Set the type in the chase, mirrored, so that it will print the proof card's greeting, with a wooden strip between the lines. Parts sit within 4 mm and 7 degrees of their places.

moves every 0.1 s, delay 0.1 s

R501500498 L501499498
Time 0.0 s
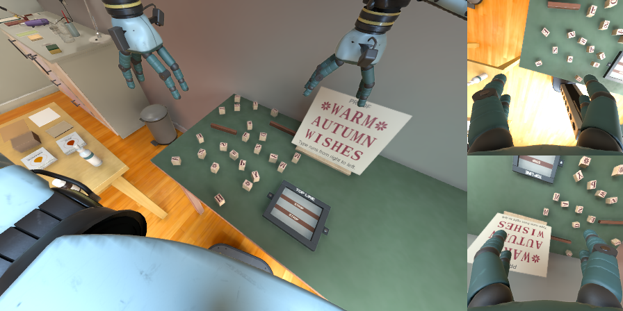C555 R567559342500600500406500535112t519434631i519566631m481566631r481434631e583517268 L453554342500600500594500465112t519566631i519434631m481434631r481566631e401510287 E520554

L500499498
L495500499501499501500
L488500499502497502500e496500495
R500499498 L478501499502496502500e493500489
L468503499503494503500e490501484
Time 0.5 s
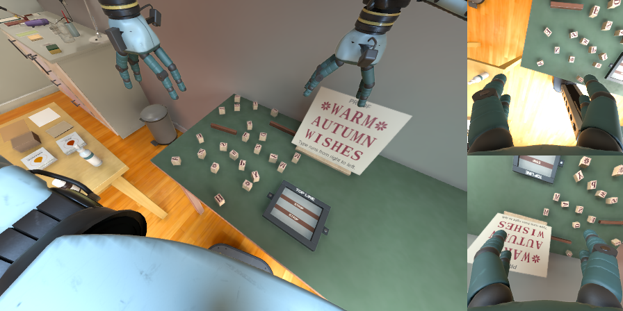C555 R567559342500600500406500535112t519434631i519566631m481566631r481434631e583517268 L451554342499600501594501467112t519566631i519434631m481434631r481566631e400510286 E520554

L459505498503492504500e486504480
L452508495503491504500e483507476
L447512492503490504500e481510473
L445517489502490504500e479515471
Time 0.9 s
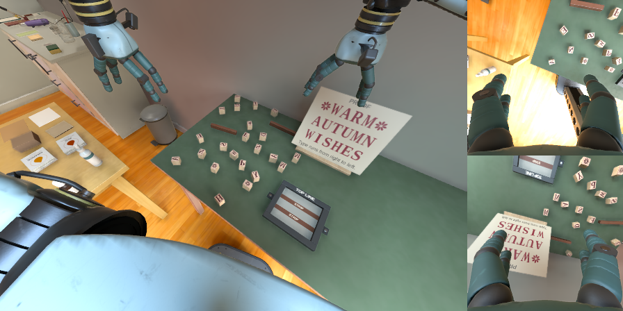C555 R567559342500600500406500535112t519434631i519566631m481566631r481434631e583517268 L437556342495600504597505476112t519566631i519434631m481434631r481566631e396512280 E520554

L446523486501490503500e478520471
L450529483500492502500e479525473
L457536481499494500500e479530475
L466541480498496499500e481534479
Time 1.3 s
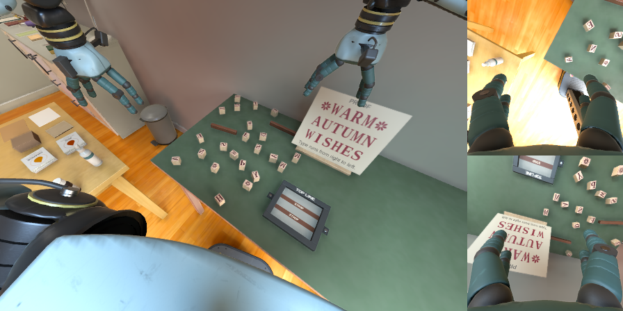C555 R567559342500600500406500535112t519434631i519566631m481566631r481434631e584517268 L419564338493600505599507486112t519566631i519434631m481434631r481566631e388519270 E520554

L476544481497499499500e482538484
L487546483497502498500e485541490
L498545486497505498500e488541496
L507543488497507497500e491539500
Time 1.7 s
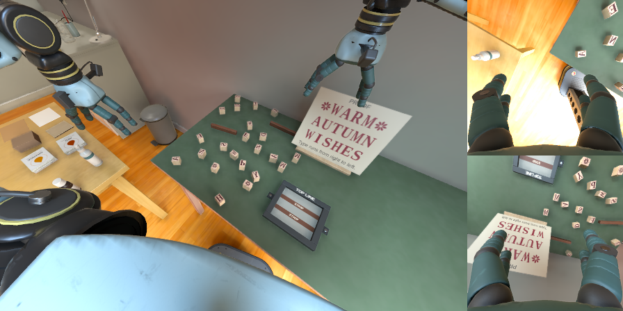C555 R567559342500600500406500535112t519434631i519566631m481566631r481434631e584517268 L411580333496600502599504487112t519566631i519434631m481434631r481566631e382531263 E520554

L514539490498509498500e494537505
L518534493499510498500e496533507
L520528494499510499500e497529508
L520523496500510499500e499524510
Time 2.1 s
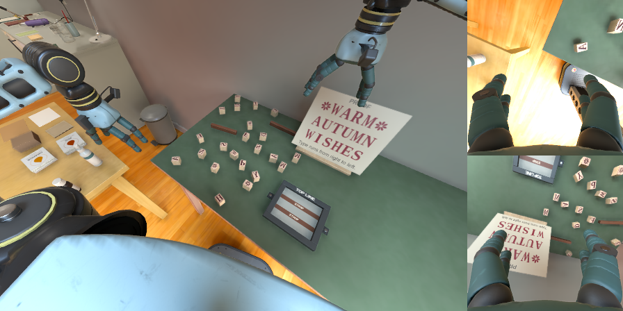C555 R567559342500600500406500535112t519434631i519566631m481566631r481434631e584517268 L415593330499600500597501477112t519566631i519434631m481434631r481566631e379543262 E520554

L518518497500509499500e500518510
L516513498500508499500e500513508
Re499502501 L512509498e501510506
L508505498500503500500e501507504
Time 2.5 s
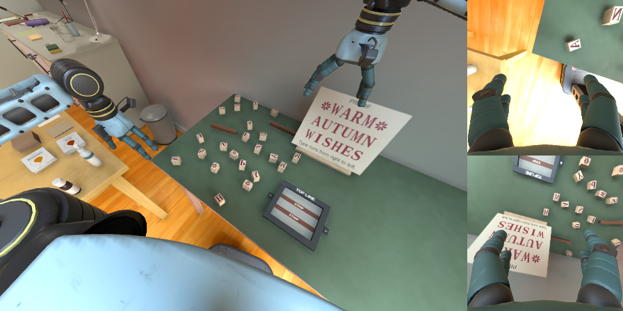C555 R567559342500600500406500535112t519434631i519566631m481566631r481434631e584517268 L421599329500600500594500467112t519566631i519434631m481434631r481566631e379550265 E520554

hold
L501500498501501500500
hold
hold
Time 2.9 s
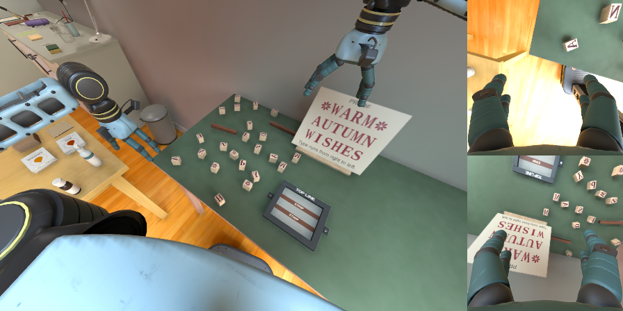C555 R567559342500600500406500535112t519434631i519566631m481566631r481434631e584518268 L422600329500600500594500465112t519566631i519434631m481434631r481566631e379552266 E520554

L501499499
Rt500501500i500499500m500499500r500501500 Lt500499500i500501500m500501500r500499500
R505503492t500512500i500488500m500488500r500512500 Lt500488500i500512500m500512500r500488500
R512508482
R522514468t500511500i500489500m500489500r500511500 Lt500489500i500511500m500511500r500489500
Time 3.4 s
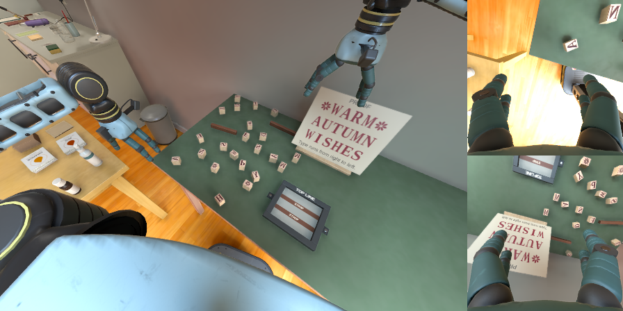C555 R567560342500600500406500535110t519437632i519563632m481563632r481437632e584517268 L422600329500600500594500465111t519563631i519436631m481436631r481564631e379552266 E520554

R529519456t500510499i500490499m500490499r500510499 L501499498500500500500t500489500i500511500m500511500r500489500
R535523447t500511500i500490500m500490500r500510500 Lt500489500i500511500m500511500r500489500
R537525442t500511500i500489500m500489500r500511500 Lt500489500i500511500m500511500r500489500
R538526440t500512500i500489500m500489500r500511500 Lt500489500i500511500m500511500r500489500
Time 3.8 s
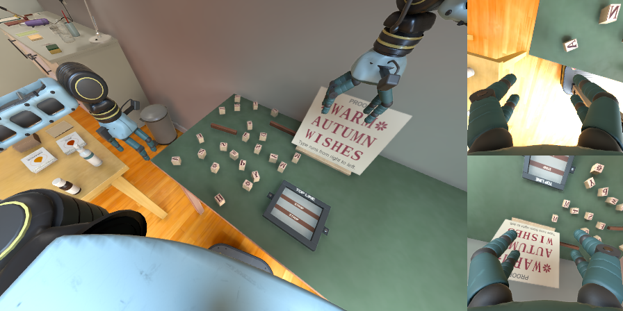C555 R575565329500600501406500535081t519452631i519549631m481549631r481451631e599516256 L422600329500600500594500465081t519548631i519451631m481451631r481549632e379552266 E520554

R538527439t500512500i500489500m500489500r500511500 Lt500489500i500511500m500511500r500489500
R539527439t500511500i500489500m500489500r500511500e537517442 Lt500489500i500511500m500511500r500489500
R539527439t500505500i500490500m500490500r500510500 Lt500495500i500510500m500510500r500490500
R539527439t500504500i500495500m500495500r500505500 Lt500496500i500505500m500505500r500495500
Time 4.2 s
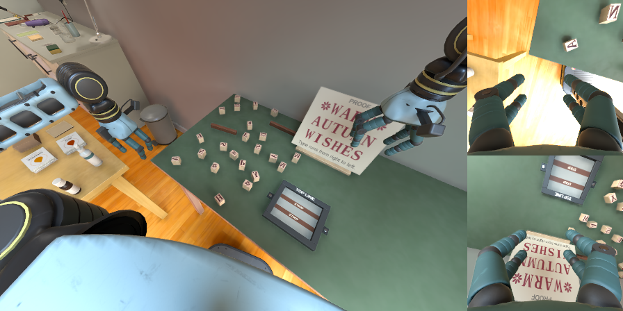C555 R588575310500600501406500535055t519466631i519537631m481537631r481463631e615521237 L422600329500600500594500465055t519534631i519463632m481463632r481537632e379552266 E520554

R538527439 Li500502499m500502499r500498499
R538527439t500508498i500491498m500491498r500509498 Lt500491498i500510498m500510498r500490498
R538528439t500501499i500498499m500498499r500502499 Lt500498499i500502499m500502499r500498499
R538528438t500499500i500499500m500499500r500501500 Lt500501500i500501500m500501500r500499500
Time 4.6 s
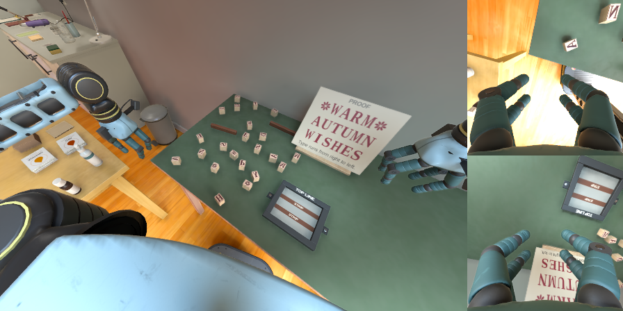C554 R601584289500600501406499535044t519471631i519531631m481531631r481469631e623533216 L422600329500600500594500465044t519529631i519469631m481469631r481531631e379552266 E520554

R537528439
R536527440e487557442
R534525443e480547446
R531521449e478534454
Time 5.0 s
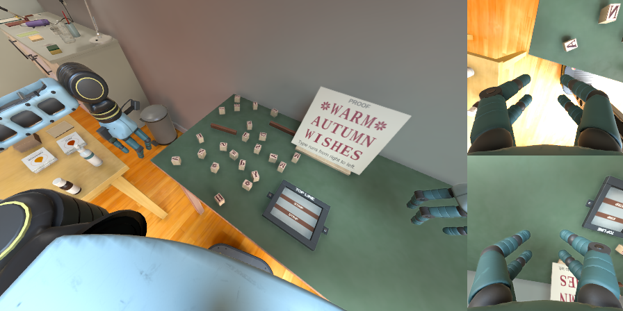C554 R613593270499600501406499535044t519470631i519530631m481530631r481470631e623553194 L422600329500600500594500465043t519530631i519471631m481471631r481529631e378552267 E520554

R525517458e480521465
R517512471e485513475
R510506484e492505487
hold
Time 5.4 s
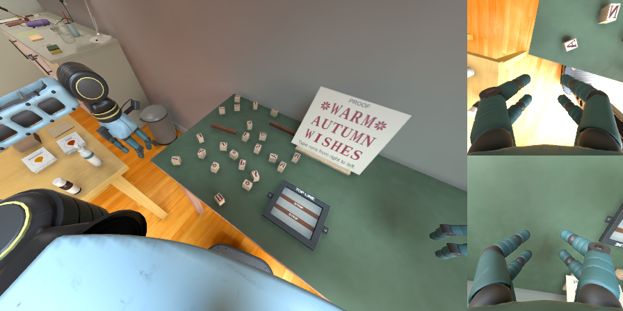C554 R622599255499600501406499535044t519470631i519530631m481530631r481470631e616563181 L422600330500600500594500465043t519530631i519471631m481471631r481529631e379552267 E520554

hold
hold
hold
hold
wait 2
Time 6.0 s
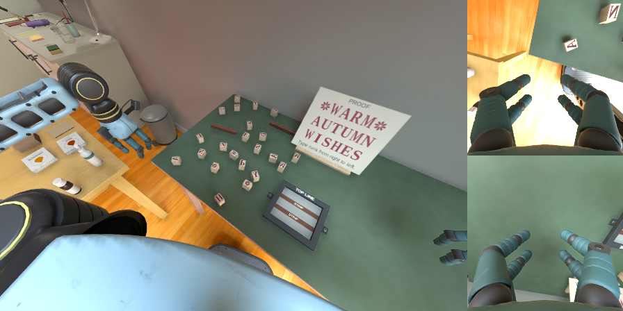C554 R623600254500600500406500535044t519470631i519530631m481530631r481470631e615563180 L422600329500600500594500465043t519530631i519471631m481471631r481529631e379552267 E520554

L499499498
hold
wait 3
R500497499 L500497499
R500490499e500490499 L500490499e500491501
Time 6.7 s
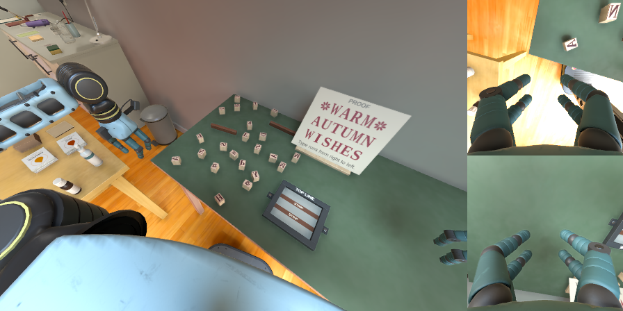C554 R623600254500600500406500535044t519470631i519530631m481530631r481470631e615563180 L422600329500600500594500465043t519530631i519471631m481471631r481529631e379552266 E520554

R500481499e500482500 L500481500e500483501
R499474499e500474500 L500473500e500475501
R499472499e500472500 L500471499e500473501
R499474499e500472499 L500474499e500473500
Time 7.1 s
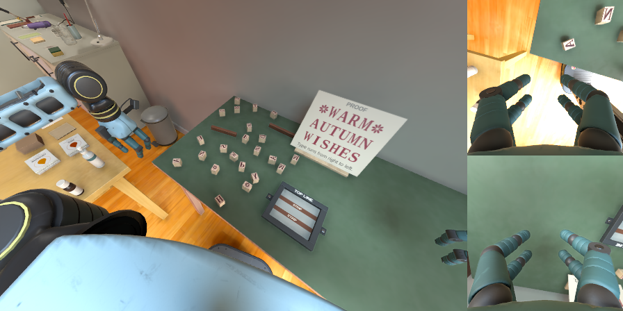C554 R623599253500600500406500535044t519470631i519530631m481530631r481470631e615563180 L422599329500600500594500465043t519530631i519471631m481471631r481529631e379552267 E520554

R500481499e500479499 L500481499e500478500
hold
hold
hold
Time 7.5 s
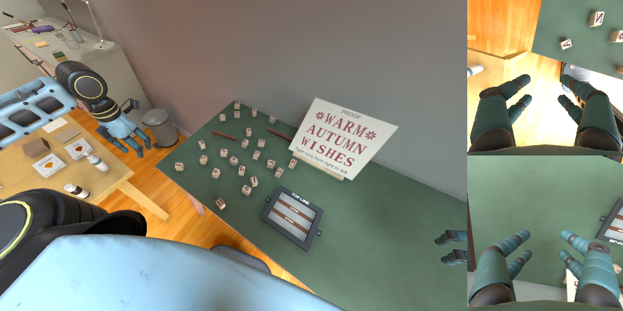C554 R623600253500600500406500535044t519470631i519530631m481530631r481470631e615562180 L422599329500600500594500465043t519530631i519471631m481471631r481529631e379551267 E520554

hold
L499500499 B502499496
B507497484
B513494467
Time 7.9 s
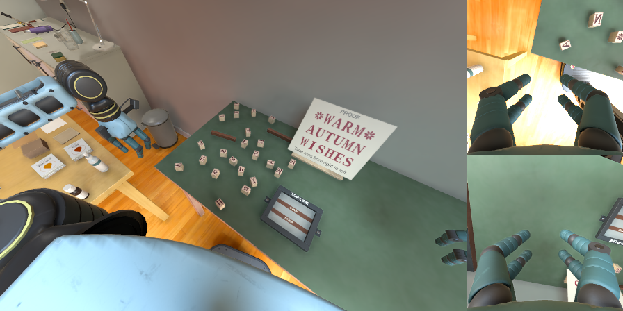C554 R623599254500600500406500535044t519470631i519530631m481530631r481470631e616562180 L422599329500600500594500465043t519530631i519471631m481471631r481529631e379551266 E520554

B519491451
B524488442
B525487440
B523489444
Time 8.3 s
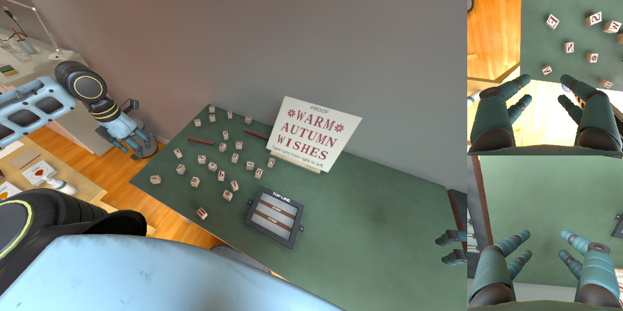C554 R623599253500600500406500535044t519470631i519530631m481530631r481470631e615562181 L422599329500600500594500465043t519530631i519471631m481471631r481529631e377551262 E520554

B518491453
B512494469
B505498487
hold
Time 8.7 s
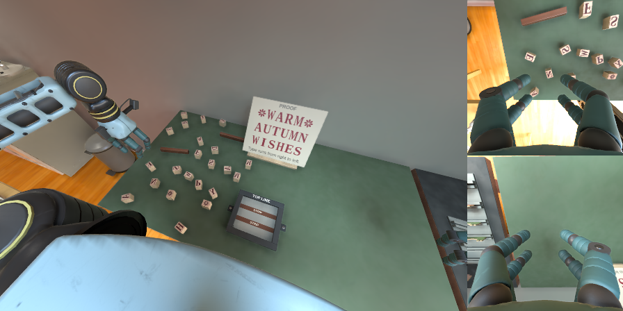C555 R623600253500600500406500535044t519470631i519530631m481530631r481470631e614562179 L421599329500600500594500465043t519530631i519471631m481471631r481529631e377551265 E520554

hold
hold
hold
hold
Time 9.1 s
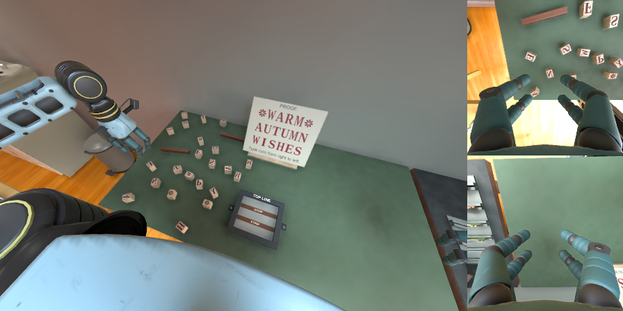C554 R623599253500600500406500535044t519470631i519530631m481530631r481470631e615562180 L422599329500600500594500465043t519530631i519471631m481471631r481529631e379551267 E520554

hold
hold
hold
E491503
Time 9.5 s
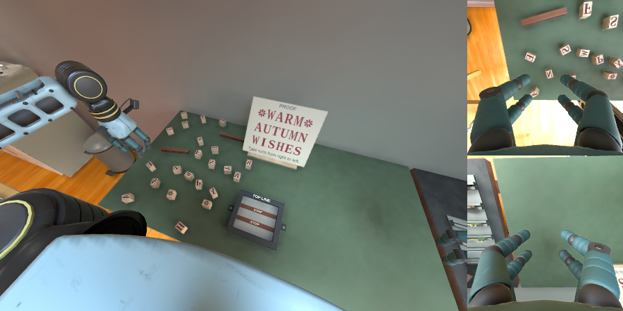C554 R623599253500600500406500535044t519470631i519530631m481530631r481470631e615562180 L422599329500600500594500465043t519530631i519471631m481471631r481529631e379551266 E520554

E469510
E441518
E425522
E432520
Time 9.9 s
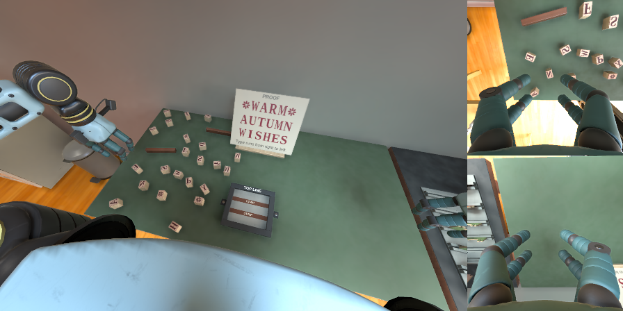C557 R618599273500600500402500520044t519470631i519530631m481530631r481470631e622561198 L408598317500600500598500480043t519530631i519471631m481471631r481529631e375550248 E511557

E456513
hold
hold
hold
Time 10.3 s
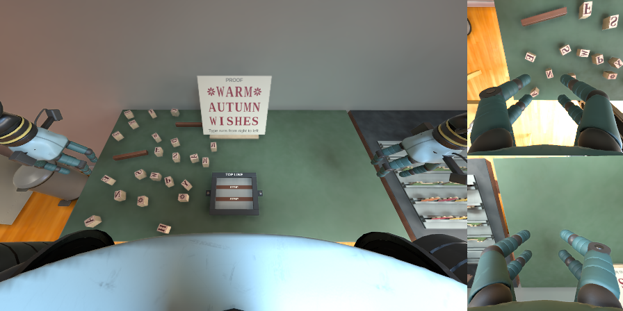C560 R608597296500600500400500501044t519470631i519530631m481530631r481470631e626560223 L393597298500600500600500499043t519530631i519471631m481471631r481529631e374549224 E500560

hold
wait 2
L500507507500509500500t500495500i500505500m500505500r500495500
L499515516500518500500
L498525526500529500500t500495500
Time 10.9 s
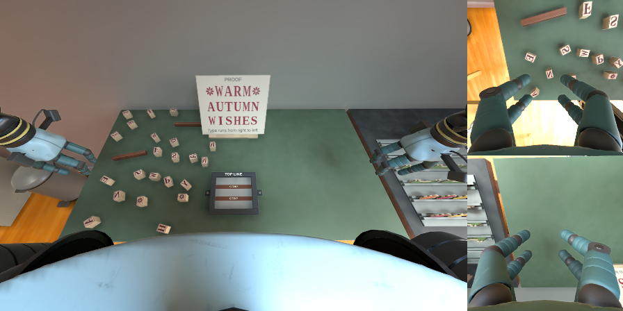C560 R608597296500600500400500501044t519470631i519530631m481530631r481470631e626560224 L393598298500600500600500497042t519530631i519471631m481471631r481529631e374549225 E500560

L498532533500537500500t500495500i500505500m500505500r500495500
L498536537501543500500t500495500i500504500m500504500r500496500
L498539540501546500500t500498500i500502500m500502500r500498500
L498540541501547500500t500492498i500512497m500512497r500488497
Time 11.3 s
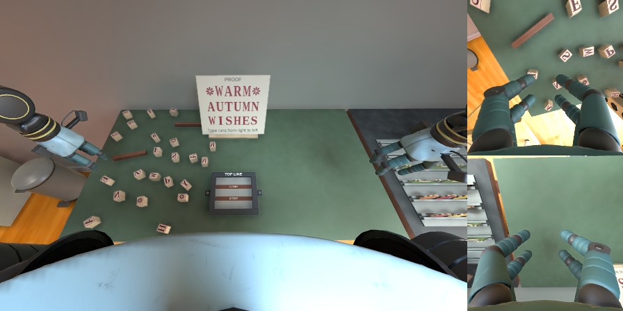C561 R608597296500600500400500501044t519470631i519530631m481530631r481470631e626560224 L392608308500600499591499459029t519523631i519477631m481477631r481523631e373549235 E500560

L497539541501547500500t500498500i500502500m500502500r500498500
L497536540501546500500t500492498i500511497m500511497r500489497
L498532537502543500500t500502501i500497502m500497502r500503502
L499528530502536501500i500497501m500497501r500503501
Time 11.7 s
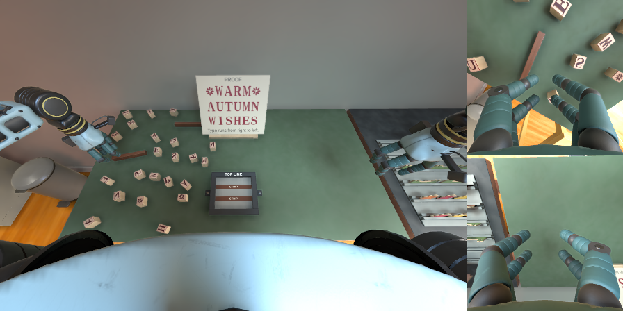C561 R608597296500600500400500501044t519470631i519530631m481530631r481470631e626560224 L391621322501600499557499418018t519518630i519483630m481483630r481517630e374551250 E500560

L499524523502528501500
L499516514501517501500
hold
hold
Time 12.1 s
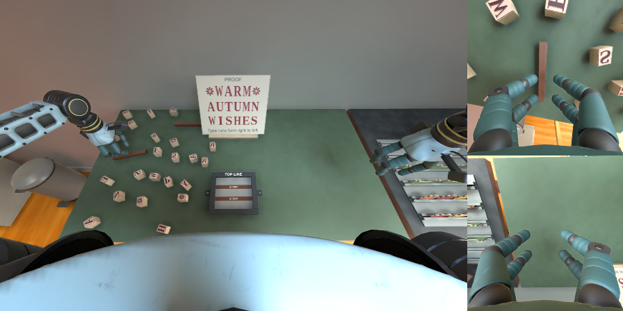C561 R608597296500600500400500501044t519470631i519530631m481530631r481470631e626560224 L391630331500600500525500403023t519520631i519481631m481481631r481519631e376554259 E500560

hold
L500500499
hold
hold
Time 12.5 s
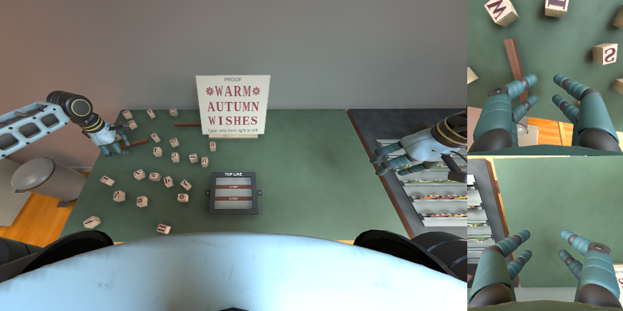C561 R608597296500600500400500501044t519470631i519530631m481530631r481470631e626560224 L391630332500600500523500403023t519520631i519480631m481480631r481520631e376554260 E500560

hold
L498493516500497499500e505497515
L496489534500494499500
L495494547500491500500
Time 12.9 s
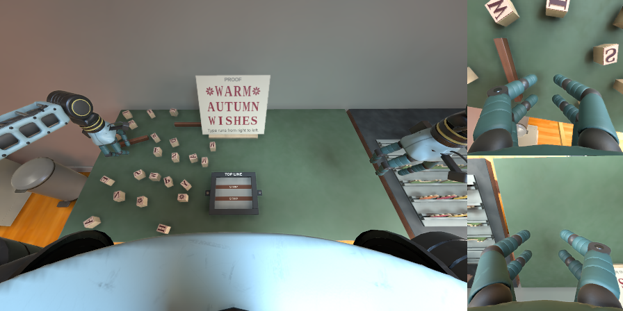C561 R608597296500600500400500501044t519470631i519530631m481530631r481470631e626560224 L391630333500600500523500403023t519520631i519480631m481480631r481520631e377554261 E500560

L495504548500491500500
L497507535
L499505518501497500500
hold
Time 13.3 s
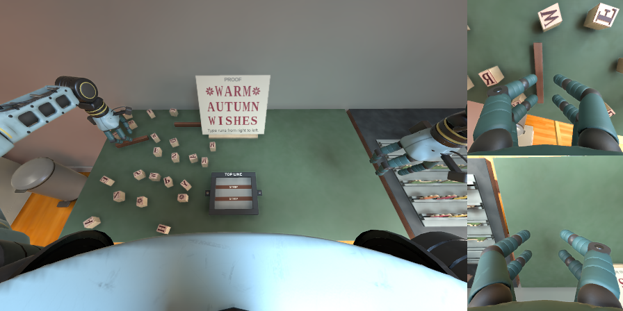C561 R608598296500600500400500501044t519470631i519530631m481530631r481470631e626560223 L389630348501600499532499405023t519520631i519480631m481480631r481520631e383556274 E500560

hold
hold
hold
hold
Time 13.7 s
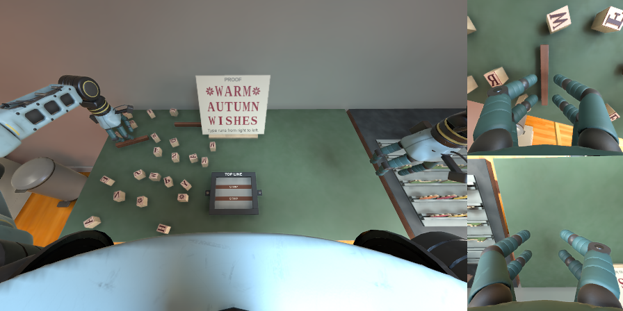C561 R608597296500600500400500501044t519470631i519530631m481530631r481470631e626560224 L389630350501600500533500406023t519520631i519480631m481480631r481520631e384556276 E500560

L499511499
L499522499501499501500
L499527499
L500525499
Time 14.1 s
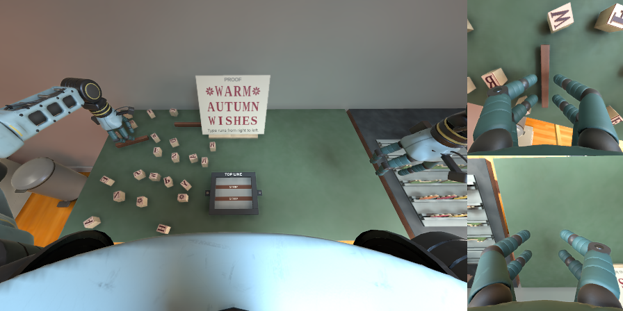C561 R608597296500600500400500501044t519470631i519530631m481530631r481470631e626560224 L389634350500600500534500406023t519520631i519480631m481480631r481520631e385557276 E500560

L500518499500500500500
L500511499t500495500i500504500m500504500r500496500
L500506499
Lt500495500i500504500m500504500r500496500
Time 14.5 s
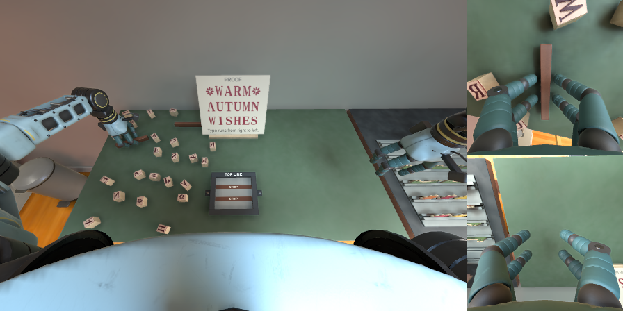C561 R608597296500600500400500501044t519470631i519530631m481530631r481470631e626560223 L389641350500600500534500406022t519519631i519481631m481481631r481519631e386560277 E500560

Lt500495500i500504500m500504500r500496500
Lt500496500i500504500m500504500r500496500
Li500504500m500504500r500496500
Lt500497499i500503499m500503499r500498499
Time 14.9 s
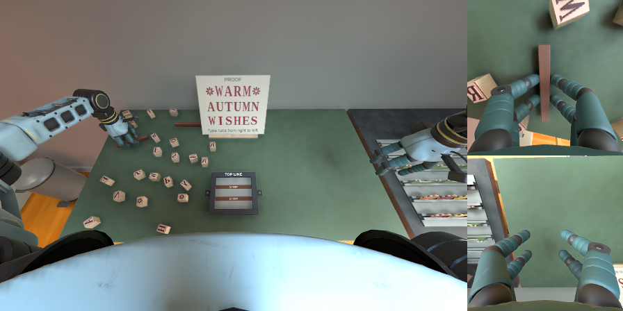C561 R608597296500600500400500501044t519470631i519530631m481530631r481470631e626560223 L389642350500600500534500406012t519513632i519485631m481485631r481515631e386560278 E500560

Lt500494497i500508497m500507497r500493497
Lt500491496i500513495m500512495r500488495
Li500513494m500512495
L501498499
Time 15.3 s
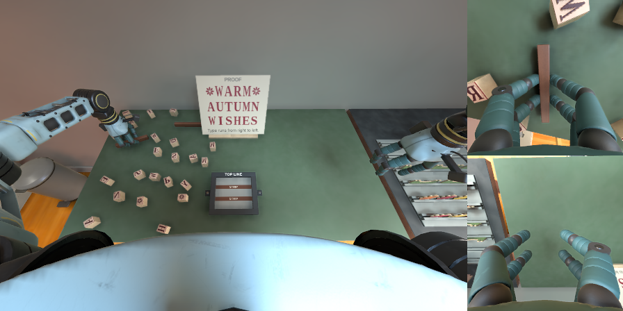C561 R608597296500600500400500501044t519470631i519530631m481530631r481470631e626560223 L389642350500600500534500406010t519512631i519486631m481486631r481513630e386560278 E500560

L501492499
L500483499
L500472499i500512495
L502464497
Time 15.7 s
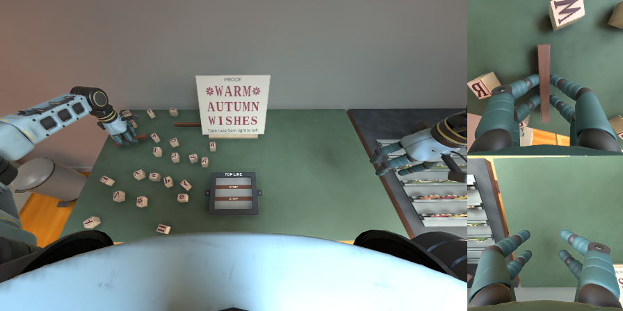C561 R608597296500600500400500501044t519470631i519530631m481530631r481470631e626560223 L389638350500600500534500406010t519512631i519486630m481487631r481513630e386560277 E500560

L513466493500501500500e492485490
L528473486500503500500e492488490
L545482478500504500500e492491489
L558488472500505500500e493493489
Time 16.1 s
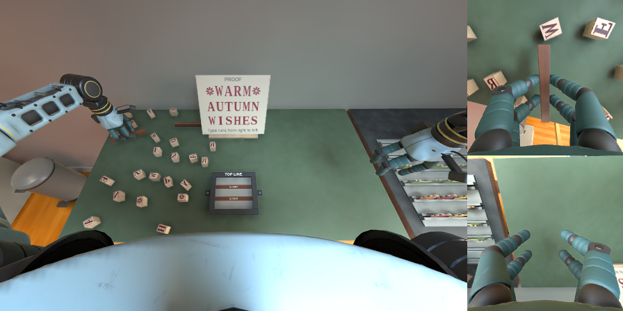C561 R608597296500600500400500501044t519470631i519530631m481530631r481470631e626561224 L395628347500600501532501405010t519512631i519486631m481487631r481513630e383555274 E500560

L568493468499506499500
L573496466499507499500
L575499465499507499500
L576500464499507499500
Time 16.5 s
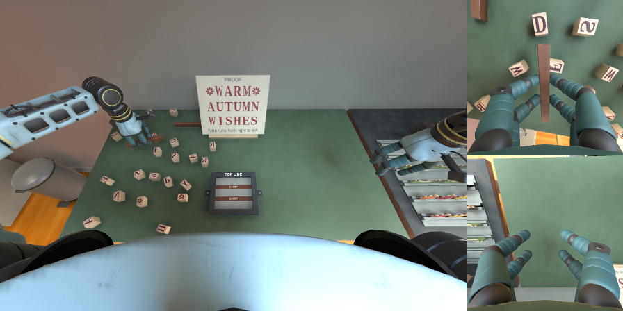C561 R608597296500600500400500501044t519470631i519530631m481530631r481470631e626560224 L417625337499600501525501403010t519512631i519486631m481487631r481513630e381554271 E500560

L576500464499507499500
L576500463499507499500e515504523
L576500464500507499500e522503530
L576500464500507499500e527504534
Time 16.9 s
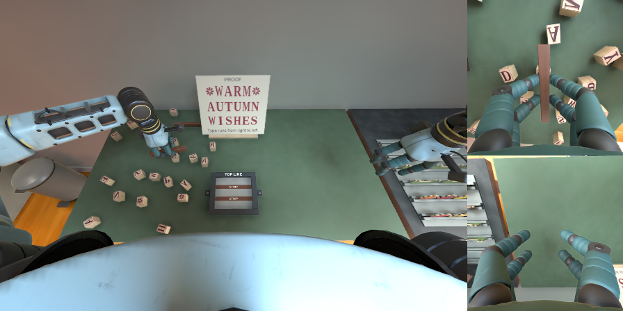C561 R608597296500600500400500501044t519470631i519530631m481530631r481470631e626560224 L442625325499600500517501402010t519512631i519486631m481487631r481513630e384555276 E500560

L575501464500506499500e533505537
L575500463499506499500
L575500463499507499500
L575501464499507499500
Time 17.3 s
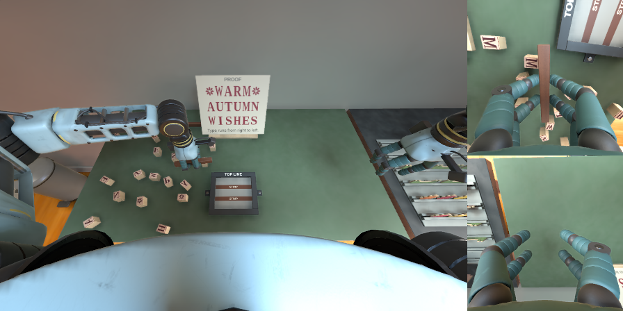C561 R608597296500600500400500501044t519470631i519530631m481530631r481470631e626560224 L467625313499600501510501401010t519512631i519486631m481487631r481513630e394556288 E500560

L572505465500507499500
L567511468500506499500
L556521473500505499500e552518519
L543528478500504499500e544517512
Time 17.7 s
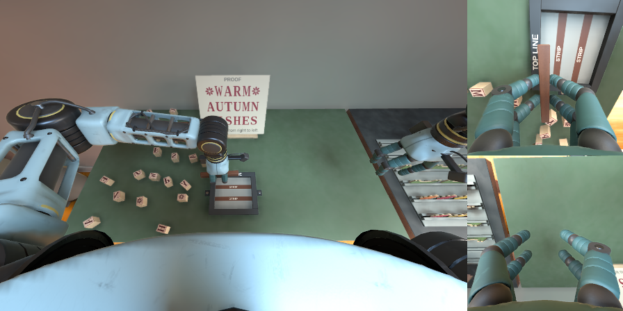C561 R608598296500600500400500501044t519470631i519530631m481530631r481470631e625560224 L491628302499600500502500400010t519512631i519486631m481487631r481513630e413561300 E500560

L526523486
L513513492
hold
hold
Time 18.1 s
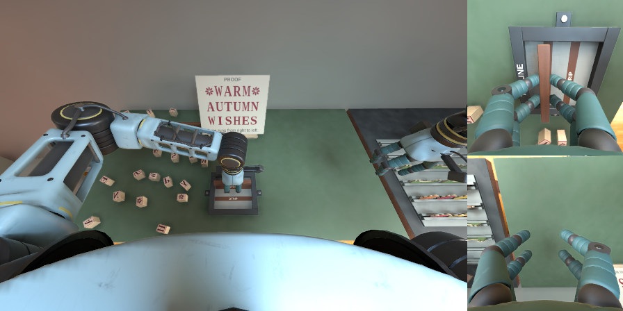C561 R608598296500600500400500501044t519470631i519530631m481530631r481470631e625560224 L500635298499600500500500400010t519512631i519486631m481487631r481513630e425565303 E500560

L499500499500500499500
hold
hold
L502503499500501497500
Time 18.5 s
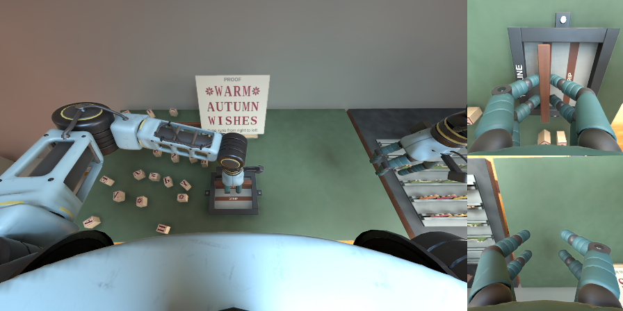C561 R608598296500600500400500501044t519470631i519530631m481530631r481470631e625560224 L500635298500600500500500400010t519512631i519486631m481487631r481513630e425566303 E500560

L503506499500502495500
L503507499500502496500
L500506499
L498504499
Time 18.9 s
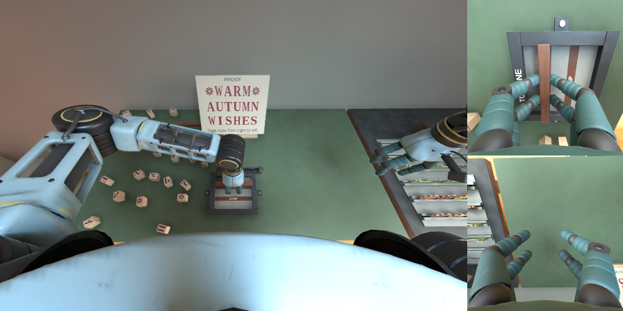C561 R608598296500600500400500501044t519470631i519530631m481530631r481470631e625560224 L501637298504600500498500400010t519512631i519486631m481487631r481513630e424567302 E500560

L496502499
L497503499500500501500
L498504499500500502500
L500505499500500503500
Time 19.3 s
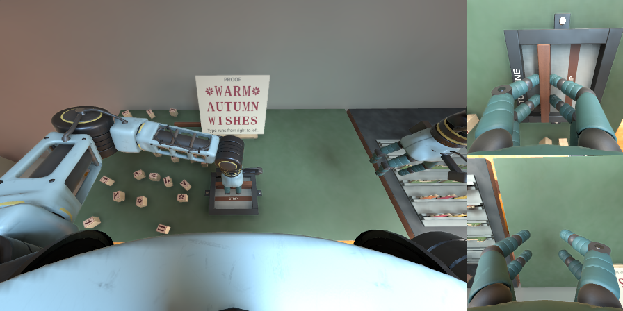C561 R608598296500600500400500501044t519470631i519530631m481530631r481470631e625560224 L500638298503600500498500400010t519512631i519486631m481487631r481513630e423567302 E500560

L501505499500500503500
L501504499
L500503499
L500502499
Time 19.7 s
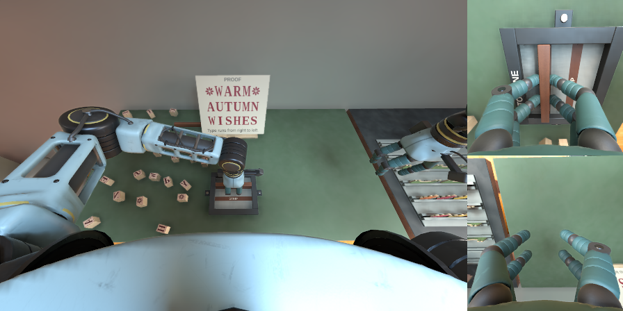C561 R608598296500600500400500501044t519470631i519530631m481530631r481470631e625560224 L501640298500600500498500400010t519512631i519486631m481487631r481513630e426568302 E500560

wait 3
Lt500496499i500506498m500506498r500495498
Lt501500500i500499500m500499500r500501500
Lt500502500i500498500m500498500r500502500
Lt500504500i500496500m500496500r500504500
